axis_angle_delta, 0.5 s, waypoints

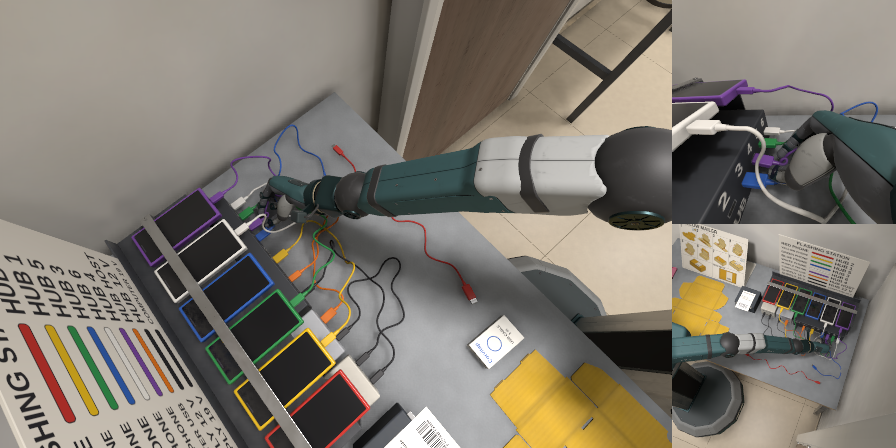R 699 486 33, 9 71 -70, 98 -18 -6, 6, tips 16 32 124, 15 62 126, 6 44 75. Base. Camera 396 501 719, 27 -16 -95, -64 -77 -5

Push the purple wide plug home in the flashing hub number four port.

position: 0.0 0.0 0.0; rotation: -0.38 -0.49 0.79 0.3; gripper: 0.1; thumb: -0.1 0.3 0.1; index: 0.1 -0.6 0.0; middle: 0.1 0.0 -0.1
base: 0.0 0.0 0.0
